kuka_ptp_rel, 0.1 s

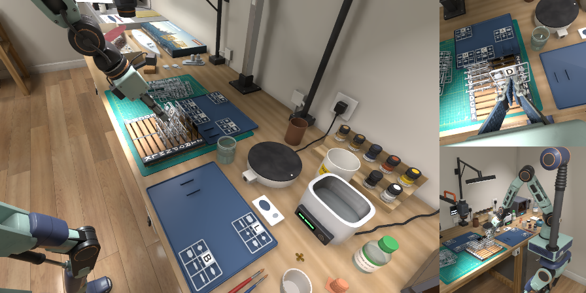R joints -44 27 -24 131 29 -3 -5, 496 139 936, 49 0 -87, 1 -100 0, 3. Torso joints 398. Base. Camera 335 -426 1338, 42 60 -68, 85 -52 6

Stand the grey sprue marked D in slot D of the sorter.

PTP_REL {A1 -5.35, A2 1.82, A3 0.13, A4 1.26, A5 4.52, A6 -6.47, A7 1.14}
GRIP(0.0)
